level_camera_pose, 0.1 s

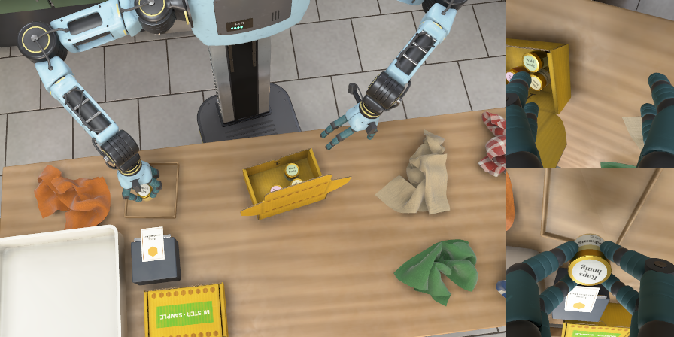R -317 1291 387, 5 98 -17, 96 0 30, 19, tips 19 -18 129, 19 18 130, -19 19 130, -19 -19 130. L 240 1260 534, -25 96 -11, 91 27 32, 112, tips 19 66 131, 19 -66 131, -19 -66 132, -19 66 131. Base. Camera 1411, -2 94 33, 100 2 0
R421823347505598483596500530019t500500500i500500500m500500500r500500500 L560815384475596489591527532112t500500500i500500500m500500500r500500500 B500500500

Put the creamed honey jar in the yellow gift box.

R440821350505598483595500530004t500509497i500482492m500480491r500521491 L560815383475596489591527532112
